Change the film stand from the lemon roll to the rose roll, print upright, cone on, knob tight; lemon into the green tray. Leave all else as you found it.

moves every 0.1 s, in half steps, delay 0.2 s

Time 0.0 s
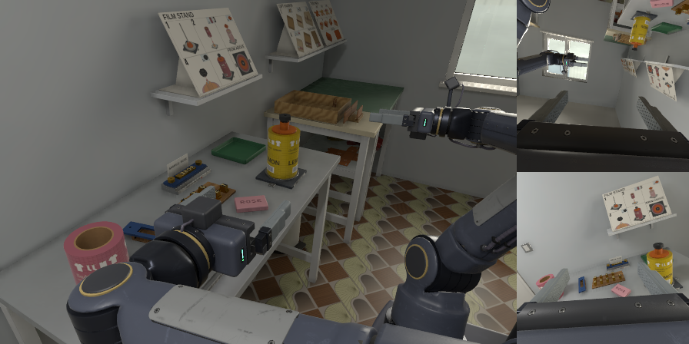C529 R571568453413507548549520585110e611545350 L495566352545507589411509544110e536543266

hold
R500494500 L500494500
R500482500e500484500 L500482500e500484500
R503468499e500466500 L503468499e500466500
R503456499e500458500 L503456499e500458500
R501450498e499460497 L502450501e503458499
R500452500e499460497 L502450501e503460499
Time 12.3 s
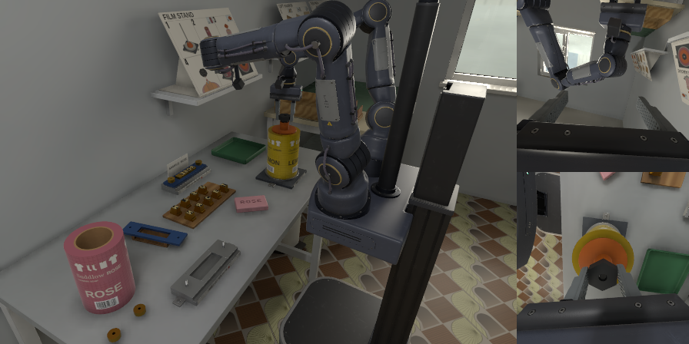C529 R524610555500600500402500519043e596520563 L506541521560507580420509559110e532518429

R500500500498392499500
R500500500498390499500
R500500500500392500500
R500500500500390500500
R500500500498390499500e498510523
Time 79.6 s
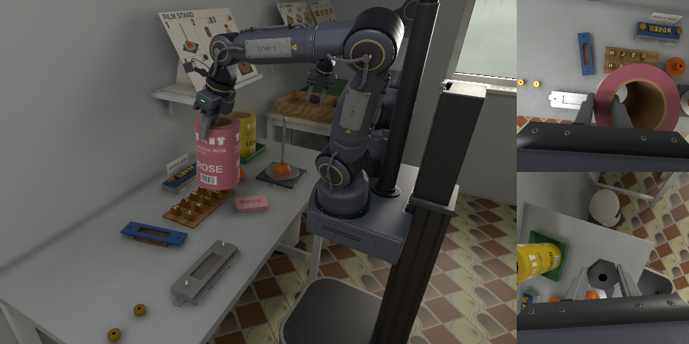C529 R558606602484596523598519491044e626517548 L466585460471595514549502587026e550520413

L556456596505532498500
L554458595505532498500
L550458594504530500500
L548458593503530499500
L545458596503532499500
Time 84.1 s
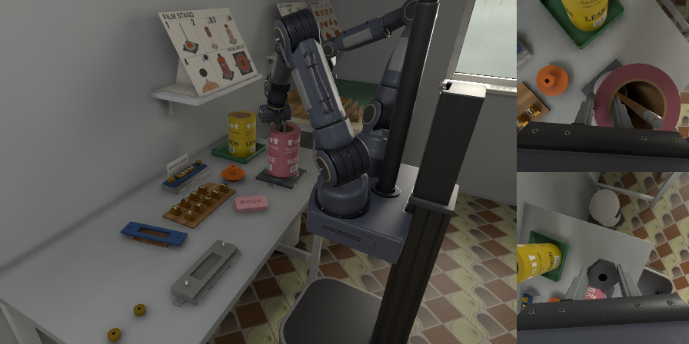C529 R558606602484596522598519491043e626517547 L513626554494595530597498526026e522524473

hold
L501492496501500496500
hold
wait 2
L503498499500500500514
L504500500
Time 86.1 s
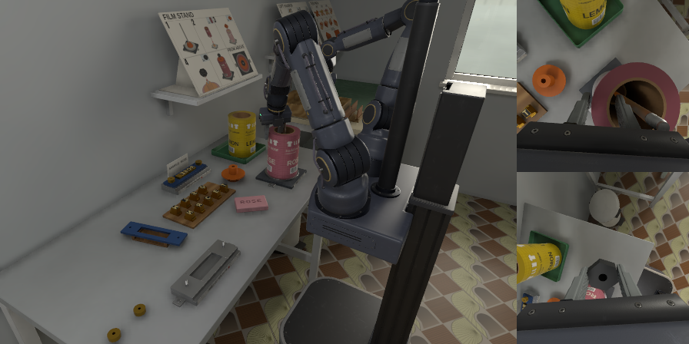C529 R559606602484596522598519491043e626517548 L513628554495595530597497526040e521525474

L502472490
L503446482
L502438477
L498446478500498500500
L481460482500492500500
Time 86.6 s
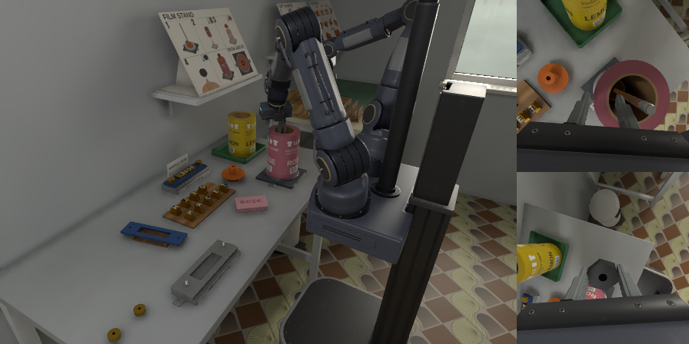C529 R559606602484596522598519491043e626517548 L514620551495595530597497526040e522523469

L461478483500486500520
L436498482499478502500
L419518482499472502500
L415546481501472503500
L424568482501474503500
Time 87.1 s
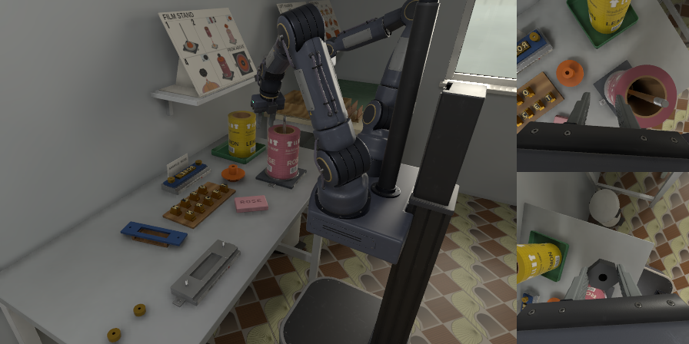C529 R558606602484596522598519491043e626517548 L503614547490595529592498538042e523521462

L433582485501476503500
L442588489501478503500
L452588492501484503500
L461582500501490503500
L476564506500494500500
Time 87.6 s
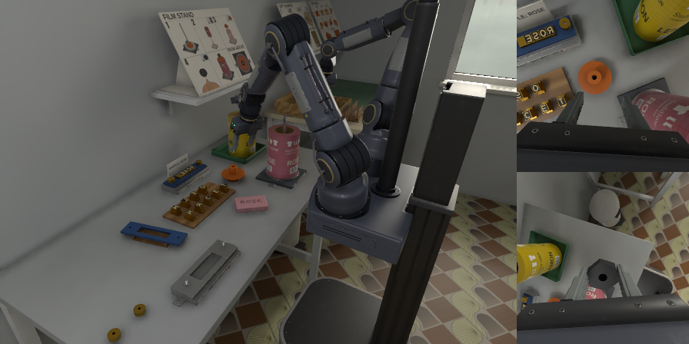C529 R558606602484596523598519491043e626517548 L483635543482595526581499558060e516526471

L490542505
L497520503
hold
hold
hold
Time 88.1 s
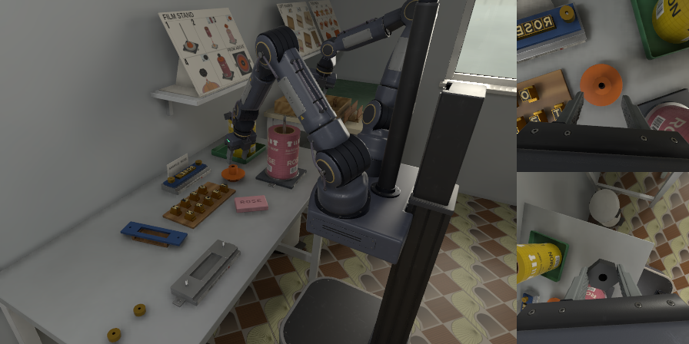C529 R558606602484596522598519491043e626517547 L479648544482595525579499561060e511534481

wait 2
L494518504501498503500
L487538512
L486550514499500502500
L487548512
L492542510
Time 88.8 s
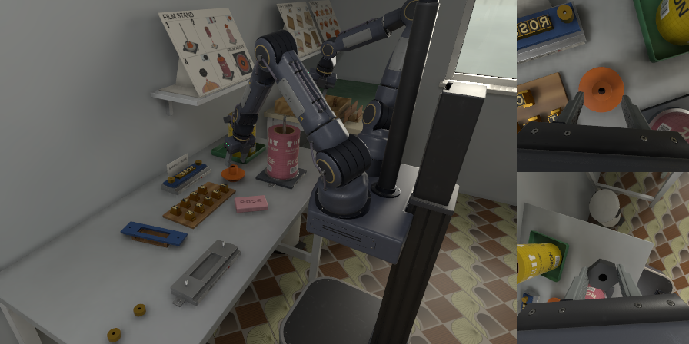C529 R559606602484596522598519491043e626517547 L477654547480595526579500562060e510537485

L493532508
L497518503
hold
hold
L501498498500500500460
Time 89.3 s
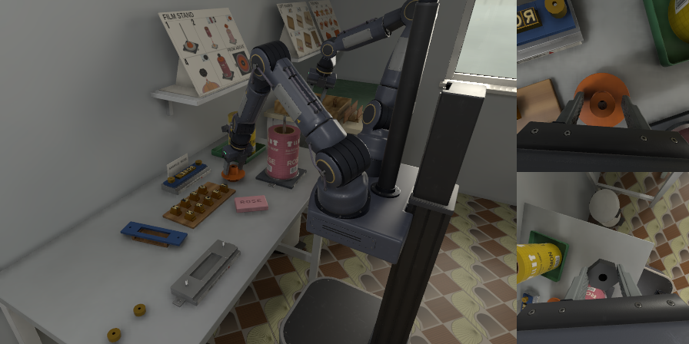C529 R558606602484596522598519491043e626517547 L475663549480595525579500562060e507544492

L501498498500500500460
L501500498502500501460
L501498498502500501460
L501498498500500500461
hold
hold
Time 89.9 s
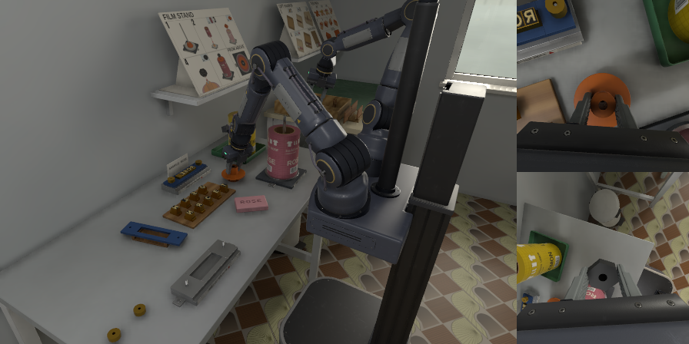C529 R559606602484596522598519491043e626517547 L475663549480594526579500562036e507544492

hold
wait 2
L501476496
L501450496
L503424499
L503406499
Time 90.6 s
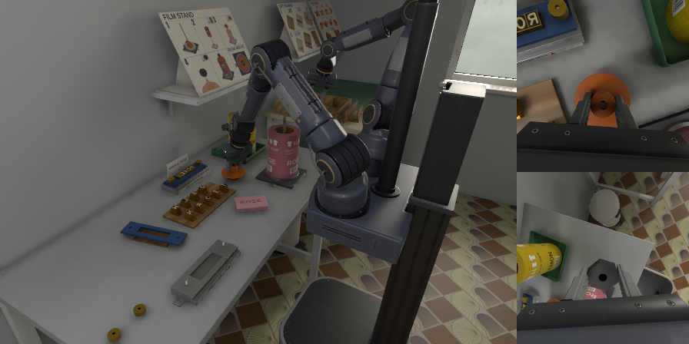C529 R558606602484596522598519491043e626517547 L475660549480594526579500562035e507543491

L509396499500502500500
L515396501500506500500
L523396502500508500500
L531396503500510500500
L541400505500514500500
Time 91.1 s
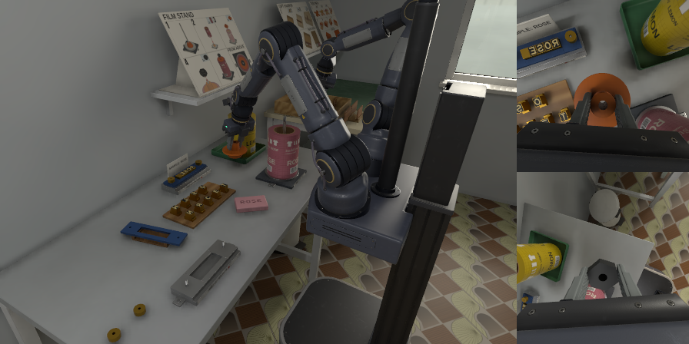C529 R559606602484596522598519491043e626517547 L477634549480594526580500559035e513531478

L549406506500516500500
L557410507500520500500
L564414507500522500500
L567418508500522500500
L571424510500524500500
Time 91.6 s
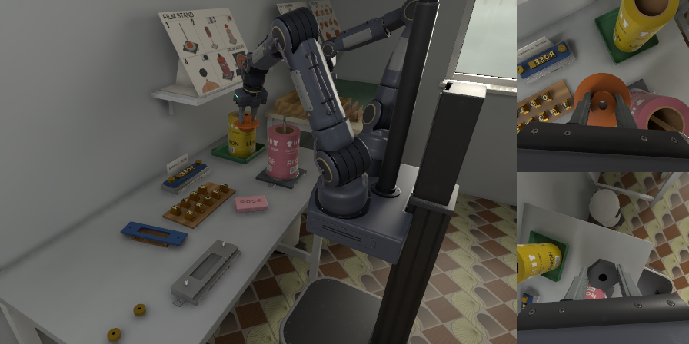C529 R559606602484596522598519491043e626517548 L488610551484594529588500548035e520523466

L584434510502522501500
L592454511502518501500
L594478512500512500500
L584498510500506500500
L566508508500504500500
